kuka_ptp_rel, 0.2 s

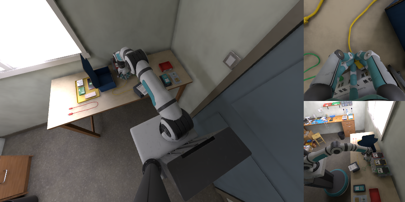R joints -7 67 58 0 58 12, 738 90 880, -5 0 -100, 99 -9 -5, 19, tips 0 -12 145, 10 -3 144, 15 15 145, -15 14 145, -9 -2 144. Torso joints 766. Base. Camera 1 159 1692, 41 -21 -89, -44 -90 0

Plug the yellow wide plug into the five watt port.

PTP_REL {A1 0.14, A2 0.76, A3 -1.42, A4 0.27, A5 1.15, A6 -0.02}
GRIP(4.3)
